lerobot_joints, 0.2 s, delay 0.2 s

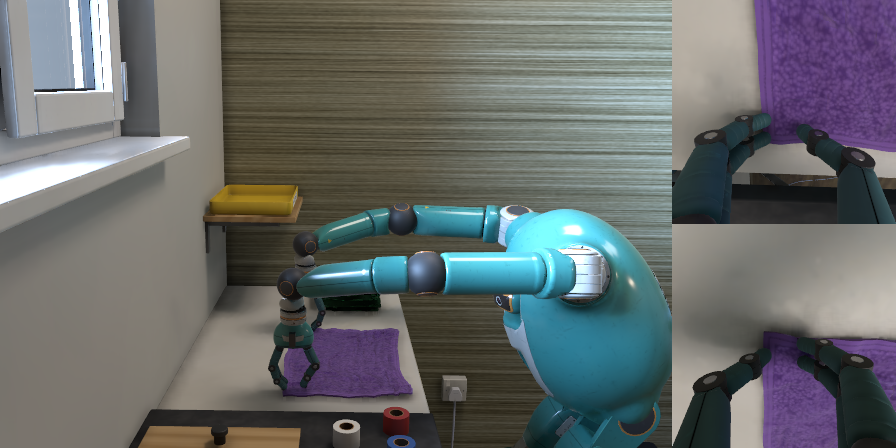R joints 112 40 -94 44 -73 78 26, 673 -187 27, 0 1 -100, -100 -1 0, 28, tips 0 -23 146, 12 22 147, -12 22 147. L joints 114 35 -101 36 -65 78 -159, 684 182 29, -1 -1 -100, -100 1 1, 27, tips 0 23 145, 12 -22 147, -12 -22 146. Torso joints 403. Base. Camera 595 1582 702, 0 -98 -21, -100 0 1
{"right_j1.pos": 111.6, "right_j2.pos": 39.8, "right_j3.pos": -94.1, "right_j4.pos": 44.2, "right_j5.pos": -73.1, "right_j6.pos": 78.4, "right_j7.pos": 26.1, "right_grip.pos": 22, "right_thumb_x.pos": 0.0, "right_thumb_y.pos": -22.6, "right_thumb_z.pos": 145.5, "right_index_x.pos": 11.5, "right_index_y.pos": 22.0, "right_index_z.pos": 146.6, "right_middle_x.pos": -11.5, "right_middle_y.pos": 22.2, "right_middle_z.pos": 146.6, "left_j1.pos": 113.7, "left_j2.pos": 35.4, "left_j3.pos": -101.3, "left_j4.pos": 35.9, "left_j5.pos": -65.2, "left_j6.pos": 77.8, "left_j7.pos": -158.8, "left_grip.pos": 22, "left_thumb_x.pos": 0.0, "left_thumb_y.pos": 22.6, "left_thumb_z.pos": 145.5, "left_index_x.pos": 11.5, "left_index_y.pos": -21.9, "left_index_z.pos": 146.5, "left_middle_x.pos": -11.5, "left_middle_y.pos": -21.8, "left_middle_z.pos": 146.4, "t1.pos": 403.1, "forward.pos": 0.0, "left.pos": 0.0, "turn_left.pos": 0.0}

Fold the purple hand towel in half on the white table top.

{"right_j1.pos": 111.4, "right_j2.pos": 39.4, "right_j3.pos": -94.1, "right_j4.pos": 43.7, "right_j5.pos": -73.2, "right_j6.pos": 78.2, "right_j7.pos": 26.1, "right_grip.pos": 22, "right_thumb_x.pos": 0.0, "right_thumb_y.pos": -23.0, "right_thumb_z.pos": 145.6, "right_index_x.pos": 11.5, "right_index_y.pos": 22.3, "right_index_z.pos": 146.4, "right_middle_x.pos": -11.5, "right_middle_y.pos": 22.9, "right_middle_z.pos": 146.7, "left_j1.pos": 113.4, "left_j2.pos": 35.5, "left_j3.pos": -101.3, "left_j4.pos": 36.1, "left_j5.pos": -65.4, "left_j6.pos": 77.4, "left_j7.pos": -158.7, "left_grip.pos": 22, "left_thumb_x.pos": 0.0, "left_thumb_y.pos": 23.1, "left_thumb_z.pos": 145.5, "left_index_x.pos": 11.5, "left_index_y.pos": -22.7, "left_index_z.pos": 146.6, "left_middle_x.pos": -11.5, "left_middle_y.pos": -22.6, "left_middle_z.pos": 146.5, "t1.pos": 403.1, "forward.pos": 0.1, "left.pos": 0.0, "turn_left.pos": 0.0}
